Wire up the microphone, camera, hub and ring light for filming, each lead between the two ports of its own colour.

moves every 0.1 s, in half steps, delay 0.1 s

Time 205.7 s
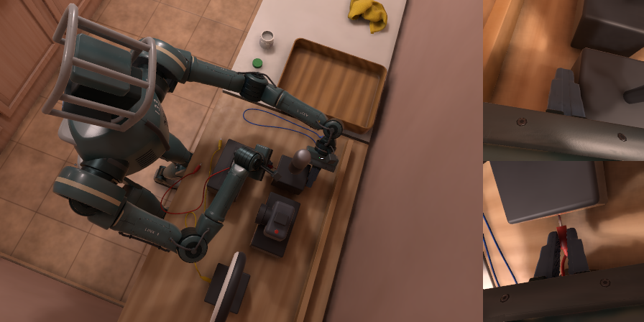C571 R540787344543588518467534412011e477757273 L574783326474564428406501534000e523751403

R508512492
R507506489
R505500487
R505496487
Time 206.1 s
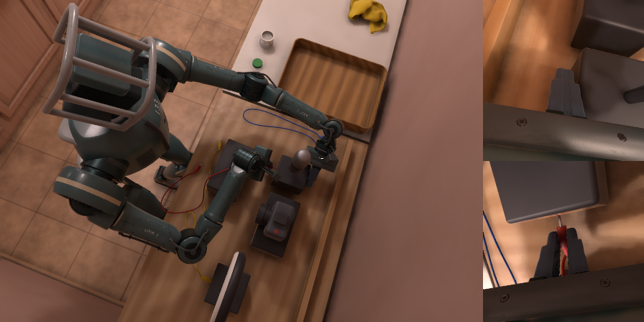C571 R540788344543588520469535412010e476758272 L574783326474564428406500534000e523751403

R505494487
R506490491
R508490494
R509486498
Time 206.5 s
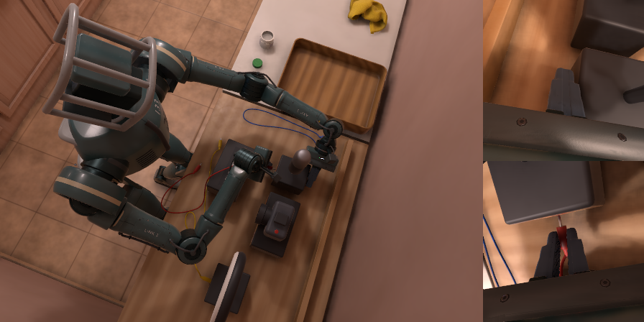C571 R541787343543588519468535412011e476757272 L574783326474564428406500534000e523751403

R504488501
R503492503
R504500501
R508502500
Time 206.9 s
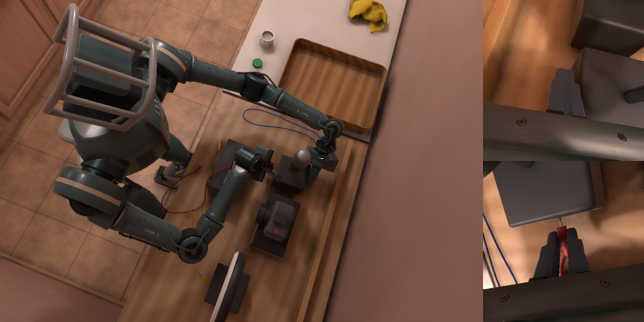C571 R541786343543588518467534412011e477757273 L574783326474564428406500534000e523751403

R513504499
hold
hold
hold
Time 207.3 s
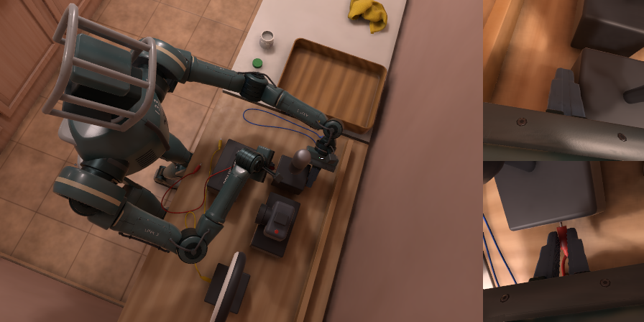C571 R542787342544588518467534412011e477757273 L574783326474564428406500534000e523751403

R513502497 L494500501
R520502492 L491500502
R527500490 L489500504
R529500488 L487500503
R531498489 L485502503
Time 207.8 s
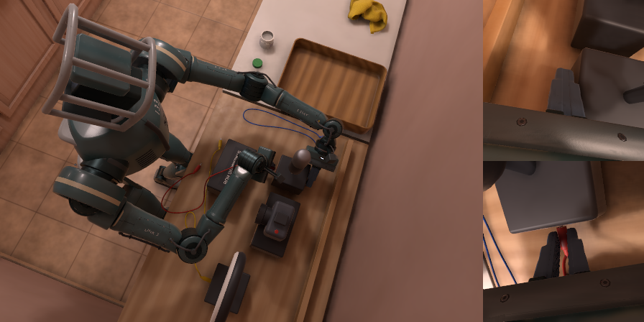C571 R543787342541589519467534412011e477756273 L574783327475564428406501534000e522751404

R527498490
L485504503
R525498491
hold
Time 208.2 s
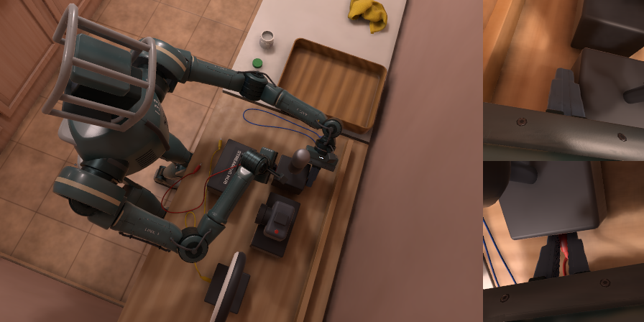C571 R544787342540589519467534412011e478756273 L574783327475564428406502534000e522751405

L485504503
hold
R522500493498504491500
R518500494
R513500497 L489504502
R507500497497504493500 L496504501
R502500500 L507504495
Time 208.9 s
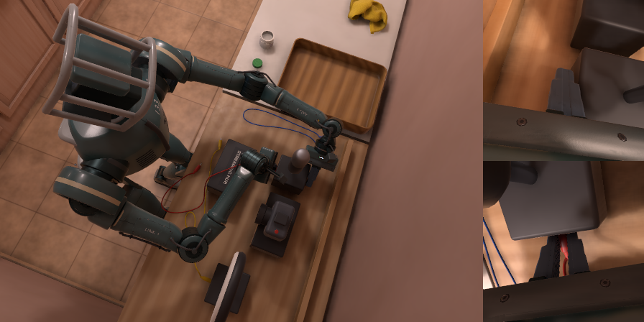C571 R544787342541589519467534412011e478756273 L574783327475564428406502534000e523751404

R498500502 L518502492
L518498494
L507500497
hold
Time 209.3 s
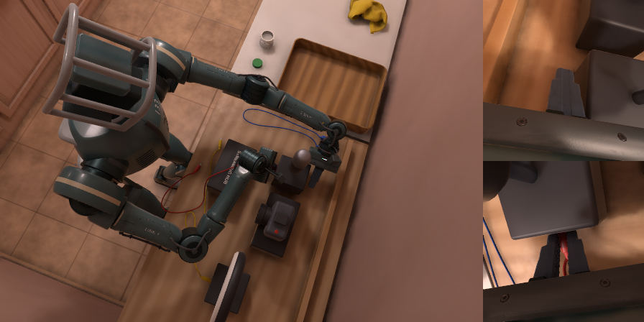C571 R544787342544588517467534412011e477756273 L576784326473564428406500535000e523747398

hold
L493500503
R498500502 L487500505
L484500507
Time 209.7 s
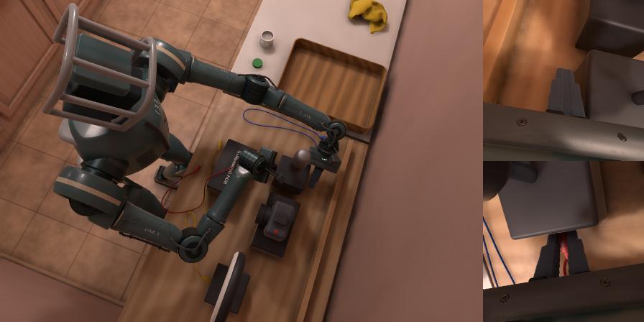C571 R544787342544588517467534412011e477756273 L575784326473565428406500535000e523748399

R500500500 L487498503
L491500502
hold
hold
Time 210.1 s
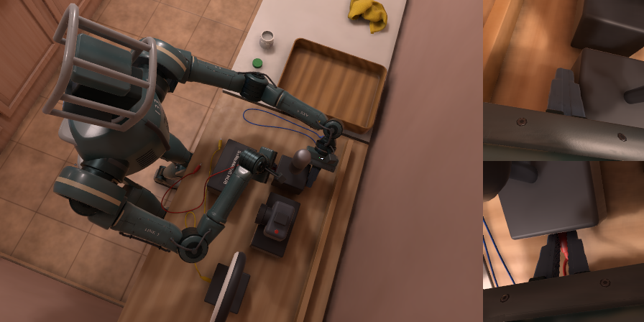C571 R544787342543588517467534412011e477756273 L574784326474565428406500534000e523751403

R500500500500500500510
R500500500500500500508
hold
hold
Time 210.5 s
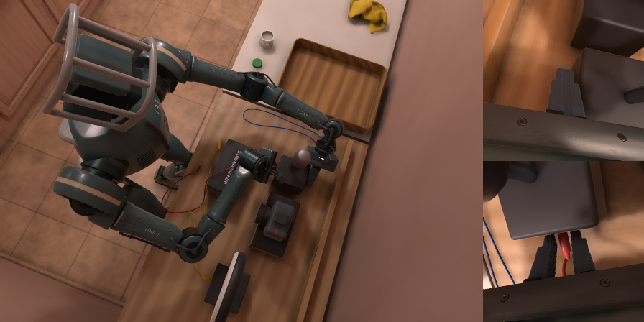C571 R544787342543588517467534412019e477756273 L574784326474565428406500534000e523751403

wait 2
R498500502
R491502504
R482504506
R478504507
R475502509
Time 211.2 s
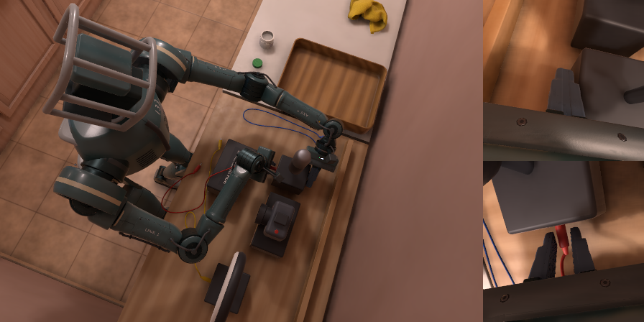C571 R541788343543588517467534412019e477757273 L574784326474565428406500534000e523751403

R477502509
R479502510
R485502505
hold
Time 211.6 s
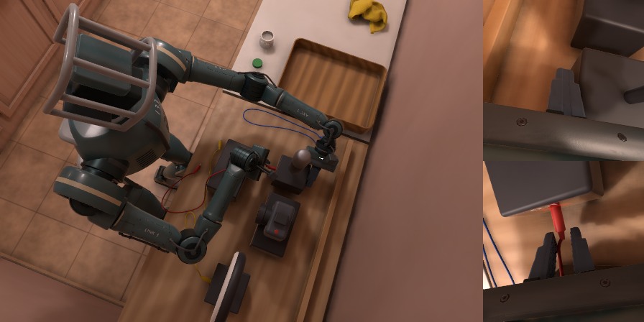C571 R537788344544588517467534412019e476758272 L574784326474565428406500534000e523751403

R498500500
hold
R500500502500500500481
hold
hold
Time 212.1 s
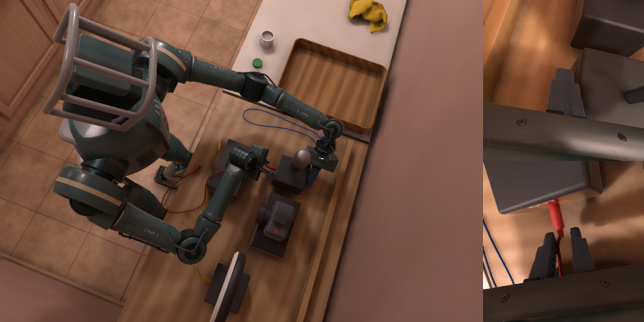C571 R537788344544588518467534412011e476759273 L574784326474564428406500534000e523751403

hold
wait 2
R502500498 L494500501
R509500496 L491500502
R518500494 L487500503
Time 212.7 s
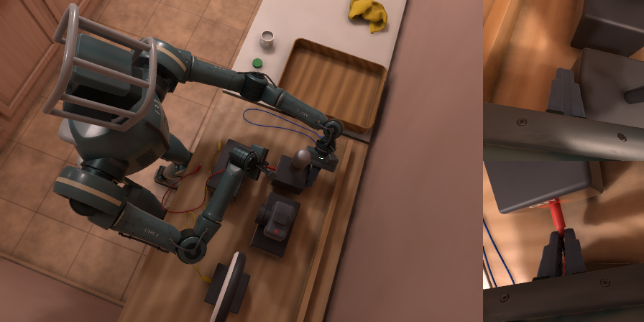C571 R537788344543588518467534412006e476758273 L574784326474564428406500534000e523751404

R527500490 L485500505
R534500485 L483502504
R537498484
R537498484 L483506502
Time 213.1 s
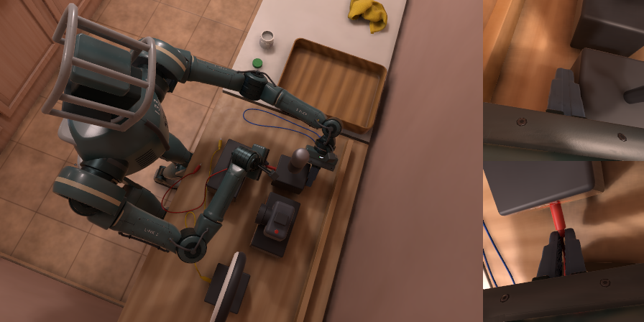C571 R537789345540590519467533411007e476758273 L573783327476564428406502534000e522751405

hold
hold
R532500487
R527504490496504489500
R520504494 L487506501
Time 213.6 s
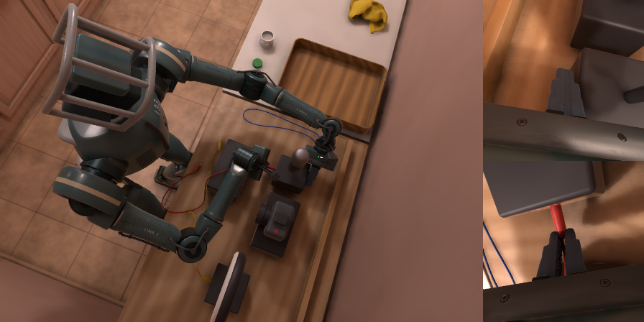C571 R538789345539590519467533411006e477758273 L573783327476564428406502534000e522752405

R511504496 L494506501
R504504499 L507506495
R500504502 L518504492
R495504503 L518498494
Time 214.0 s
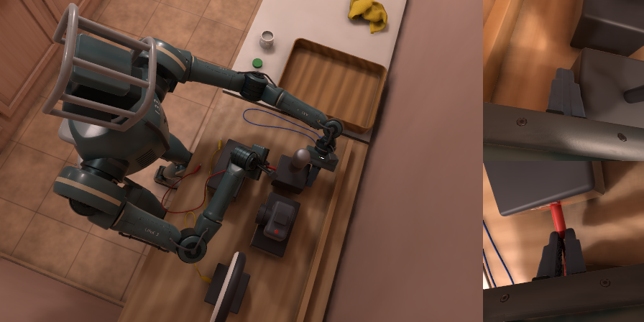C571 R538789345543588517468533411006e476758273 L574784327474564428406500535000e523750403

hold
hold
hold
R495504503500498502523
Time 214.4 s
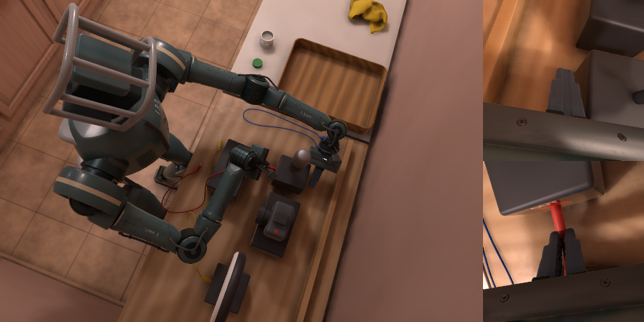C571 R538789345544588517467533412006e476759273 L576784326473564428406500535000e523747399

hold
hold
hold
R500496500 L500496500
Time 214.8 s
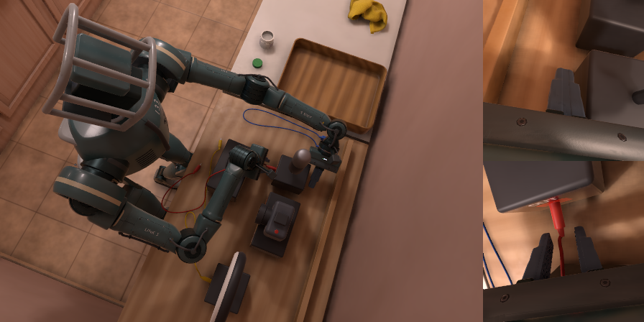C571 R537789345544588517468533411029e476759273 L576784326473564428406500535000e523748399

R489476495 L500474500
R479454493500498500500 L502450500
R480436498496488499500 L512426511503496497500
R485430503492476498500 L523412524506492491500
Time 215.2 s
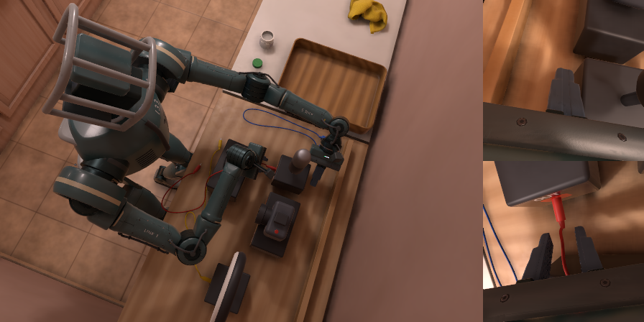C571 R534783344543588517469533411029e476757272 L576776326474565428406500535000e524746400

R483434511489468495500 L537408535510488484500
R478442515489464495500 L543408536513484478500
R473452519489464495500 L542404530516482475500
R467458519489464493500 L534402520518480475500e506446512
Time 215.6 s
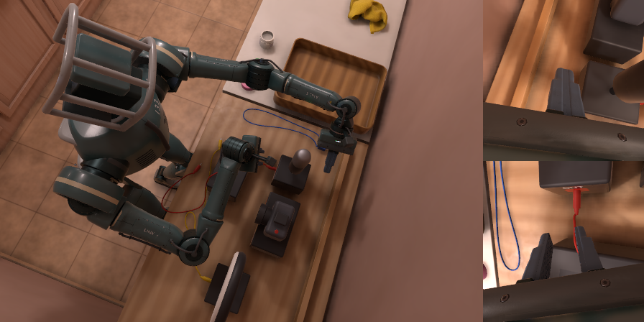C571 R530769346541589521492526404029e479749271 L584757333490573432404510525000e526736406

R461466518492464492500 L522398503518480475500e502448498
R457472519492464492500 L509398490520480474500
R455480518492464492500 L489406475520480476500
R452486520492464490500 L473416467517480477500
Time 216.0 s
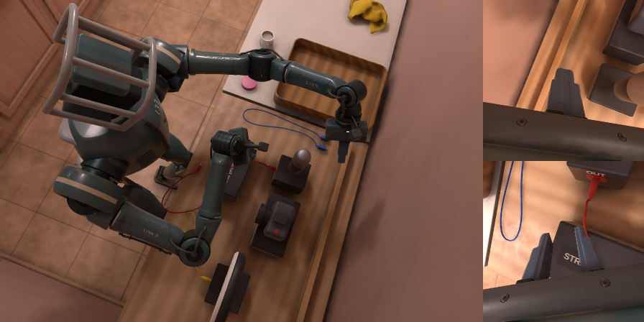C571 R521762351540588526523518404029e481743270 L587733333516582445404527512000e527722406

R450492519492464490500 L464438469512484482500
R448496519494464490500 L464460479509490488500
R448502519494462490500 L477482491506496493500
R447508519496464489500
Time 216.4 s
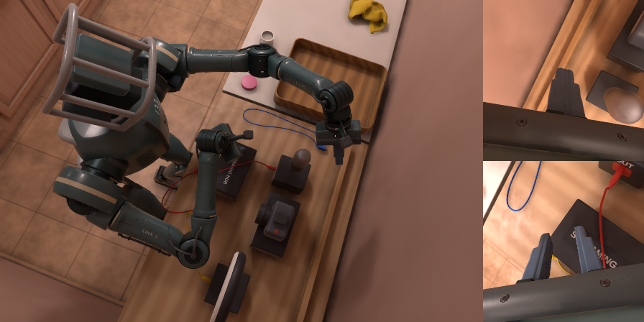C571 R511760354539586532545512412029e480743269 L581723328528584453407535507000e527717405

R447512519496464489500
R445516518496464489500
R445520516498464489500
R447524517500466490500
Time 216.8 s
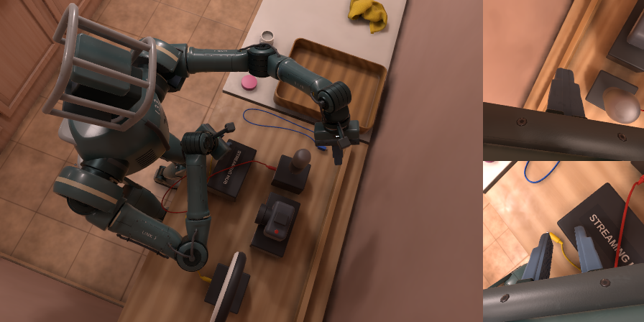C571 R498764359537584541571504429029e478745266 L580723328529584453407536507000e526716405

R456524513500474492500
R467520509499482494500
R483512504
R496504501500496500500
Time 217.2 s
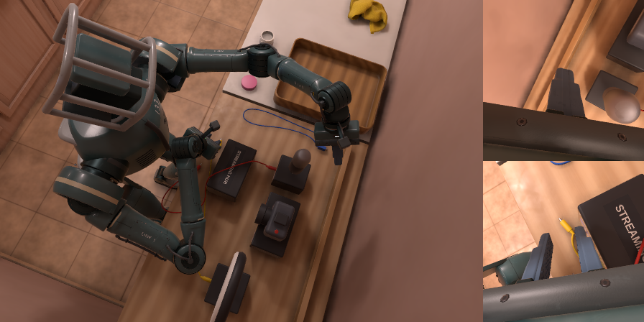C571 R491768361534582546580500440029e477748265 L580723328528584453407536507000e526716405

R500500500
hold
hold
B499496500
B496490500
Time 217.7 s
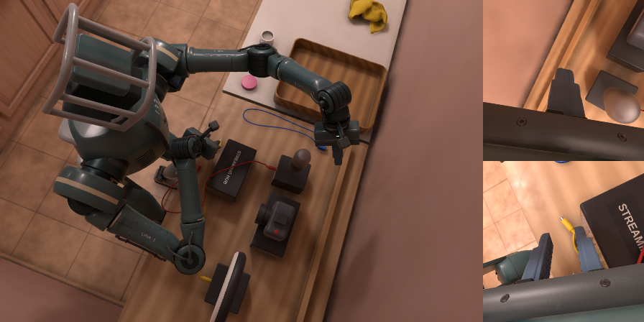C571 R491768360534582546581500441029e476749264 L580723327528584453407535507000e526716404

B493482500
B491476501
B490471501
B489468501
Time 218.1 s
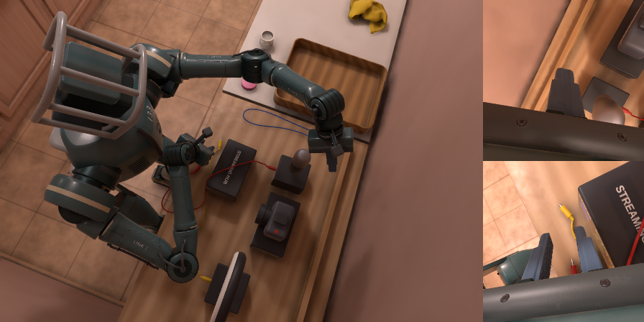C571 R485768354534582546581500441029e472748259 L575723321528584453407535507000e522716400

B488466500
B488466500
B488468501
B490472501
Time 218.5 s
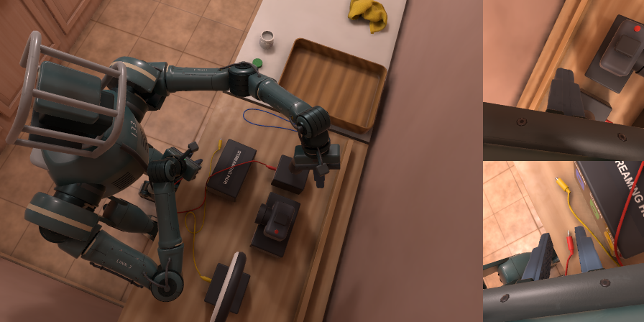C571 R475768341534582546581500441029e461748245 L564723308529584453407536507000e510716385

B492478501
B494484500
B496491500
hold
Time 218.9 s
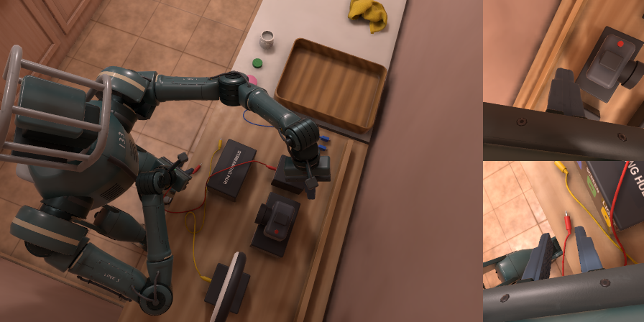C571 R469768335534582546581500441029e456749239 L559723302529584453407536507000e505716379

hold
hold
hold
hold
R500526500
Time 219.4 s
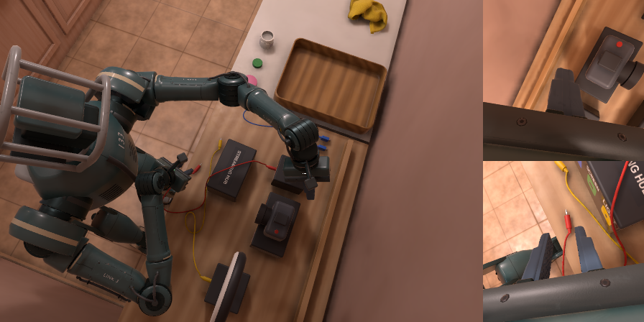C571 R470768335534582546581500441029e456749239 L559723302529584453407536507000e505716379

R500550500
R498558500
R498550500
R500530500
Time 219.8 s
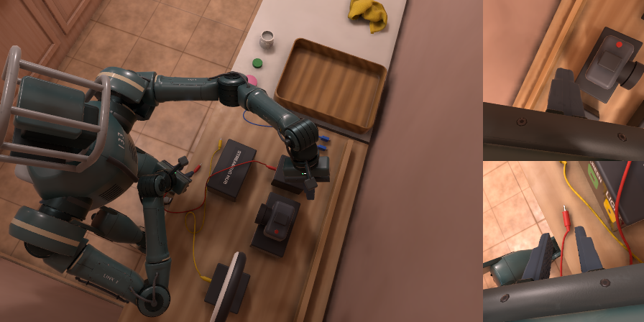C571 R469776335534582546581500441029e453753238 L559723302529584453407536507000e505716379

R500510500
R500502500
hold
R502502502
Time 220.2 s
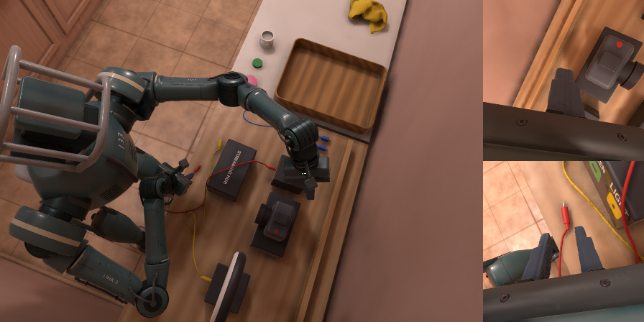C571 R469780335534582546581500441029e452756237 L559723302529584453407536507000e505716379

R513514515500502500500
R524530528
R529542533500502500500
R528546531500504500500
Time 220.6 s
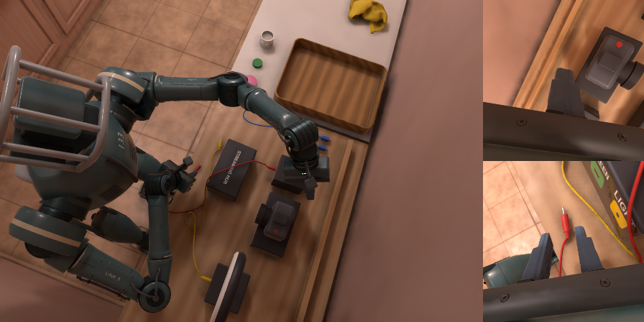C571 R474786340534582546580500440029e453758242 L559723302529584453407536507000e505716379

R519542523
R508536510
R502528502
R500524500
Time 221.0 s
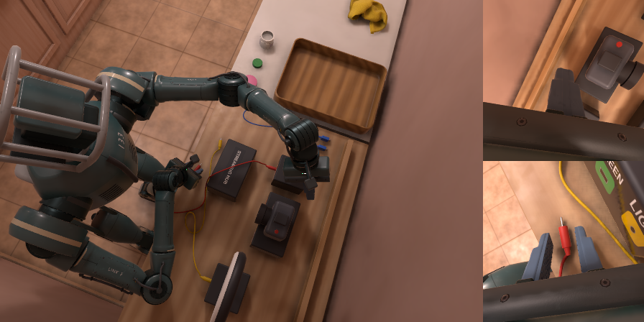C571 R476794343535582545579500439029e452762244 L559723302529584453407536507000e505716379

R500514500
hold
R500504500500500500500
hold
R500504500500500500471
hold
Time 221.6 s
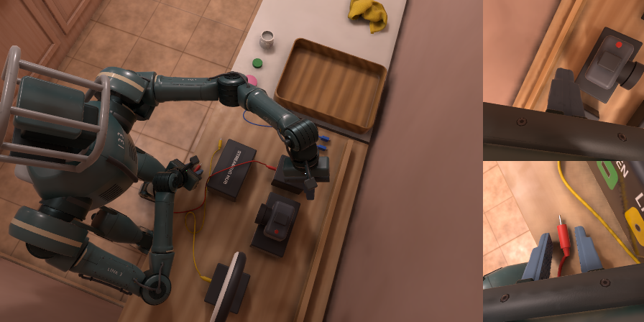C571 R476795343535582546579500439029e451763244 L559723302529584453407536507000e505716379

R500504500500500502500
hold
hold
hold
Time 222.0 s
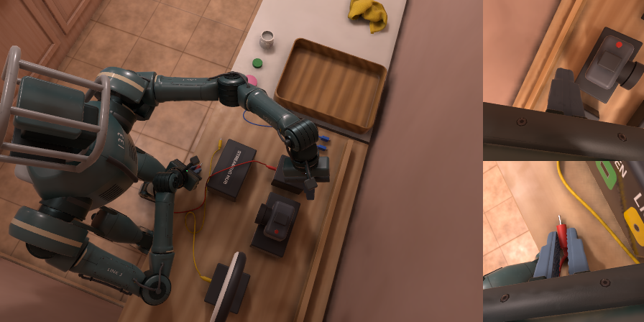C571 R476795343535582545579500439011e451763244 L559723302529584453407536507000e505716379

R498500500 L502500500500498500500
R500478500 L505498503502492502500
R502450502500504500500 L508498508505482505500
R511420507502516498500 L512506509506474508500
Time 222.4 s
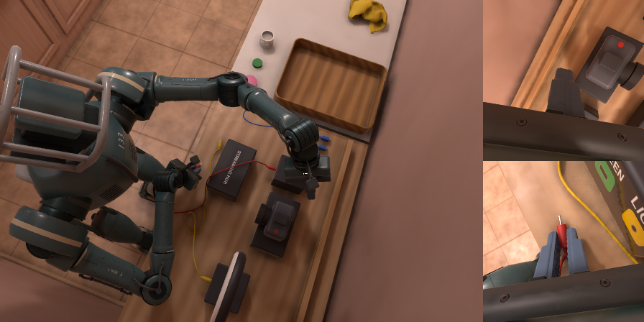C571 R476790343535582545579500438011e453761245 L560723303530585456406534501000e505715378

R521406509502528498500 L514520509508468510500
R531406507502534498500 L512530509508464510500
R540414503501538496500 L508532508508464510500
R548422499501538496500 L507530506506464512500
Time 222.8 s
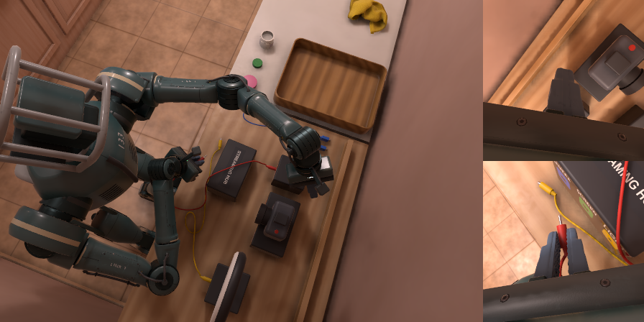C571 R482771344546580537562500422011e460753254 L562728305533589469406527479000e504714375

R553430492503538497500 L505530505506464512500
R561440485503536497500 L503530507506464512500
R566452482501536496500e518446512 L503530505503464513500
R569466477501538496500e516438504 L503530505501464513500
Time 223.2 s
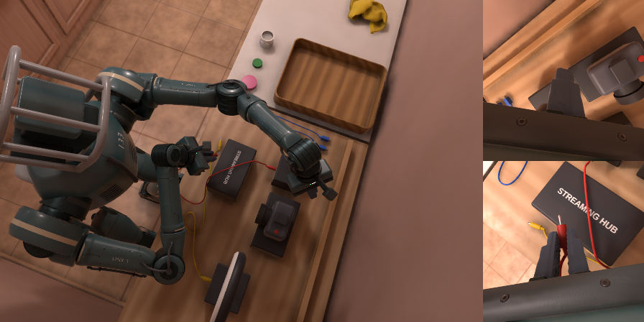C571 R495758342557579524539500408011e464743259 L563734306531593480413519455000e504715371

R571478469501538494500 L501530504501464513500
R572494463501536494500 L500528502501464513500
R569510458501536496500e502480498 L500528502501464515500
R566526455499536496500e502476492 L500530502499464514500
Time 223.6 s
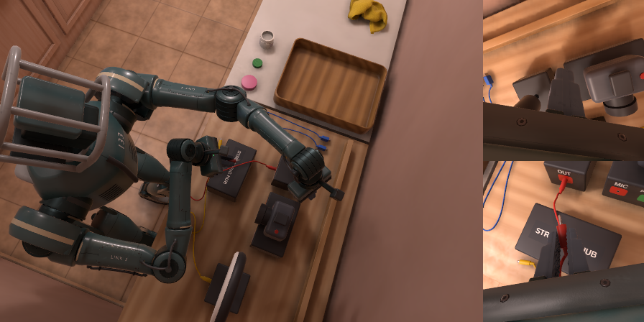C571 R510756334563577508512500401011e466737259 L563741307525596488426511433000e503715366

R560538452499536496500 L498530502497464512500
R550552450501538496500 L498528502497464512500
R542562450501538496500e497514495 L498526500497464512500
R533570452499534496500e498506498 L498526500495464511500
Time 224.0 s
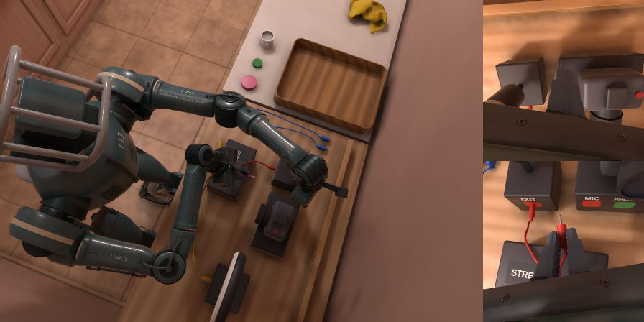C571 R521766324565575490484500401011e465737258 L563747307519598492446504416000e503717362

R527570455499532496500e498510500 L498528500493464511500
R514560464498524498500e498510500 L498530500493466511500
R508544475498516500500e500500500 L497530497493466511500
R503522486500508500500e502492500 L497528497491464510500
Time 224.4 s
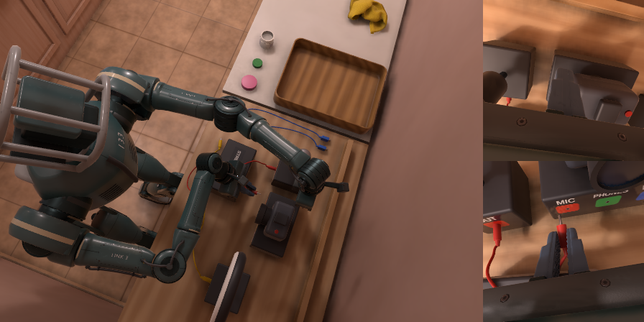C571 R525779316564573477466500406011e465738258 L563753307513599491469496405000e502720361

R501508496 L497528497491464510500
R500500500500500500500 L496530499490464510500
L495530497490464508500
L497532497490464508500
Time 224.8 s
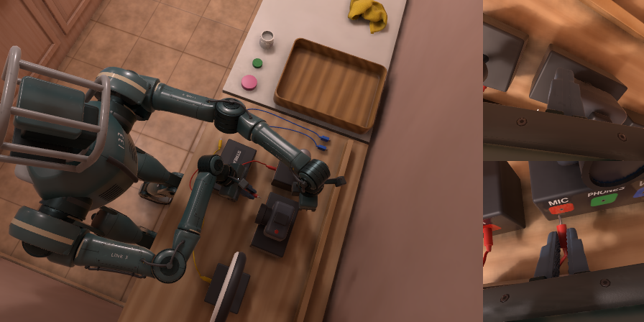C571 R525780316564573476465500406011e465738258 L562759306509599487497487401000e503724362

L497530495488464508500
L495532497488464506500
L495532497488466506500
L495532497489468504500
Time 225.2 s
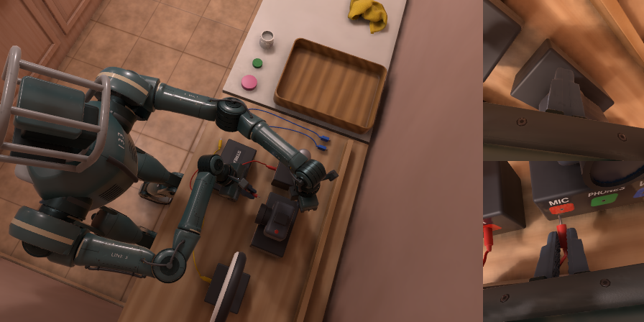C571 R525780316564573476465500406011e465738258 L561766306509598481523479405000e504731367

L495530495489470504500
L497524497491478502500
L498514498496486501500
L498508500
